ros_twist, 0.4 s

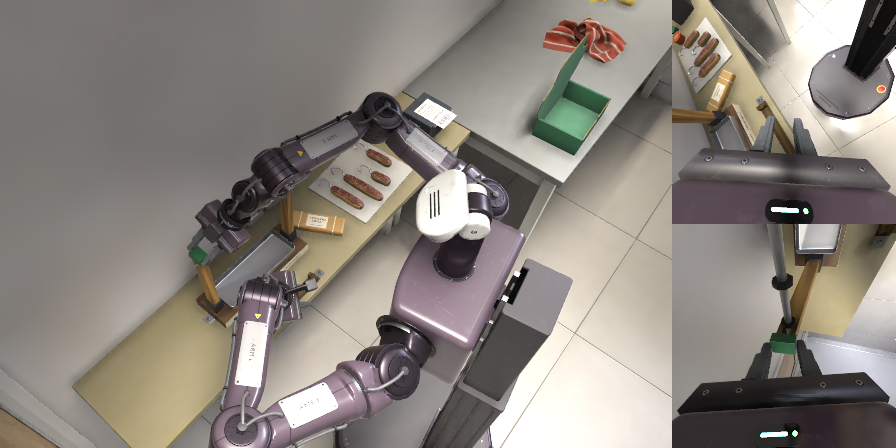R 565 171 1096, 41 51 -76, -91 21 -36, 36. L 354 85 953, -11 -56 -82, -62 68 -38, 26. Base. Camera -26 623 2230, 27 -49 -83, -86 -51 2

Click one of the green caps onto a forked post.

right_twist: {linear: {x: 0.007, y: 0.009, z: -0.009}, angular: {x: -0.35, y: 0.37, z: -0.01}}
right_gripper: {position: 0.000}
left_twist: {linear: {x: 0.000, y: 0.002, z: 0.000}, angular: {x: 0.00, y: 0.00, z: 0.00}}
left_gripper: {position: 0.026}
cmd_vel: {linear: {x: 0.000, y: 0.000}, angular: {z: 0.000}}
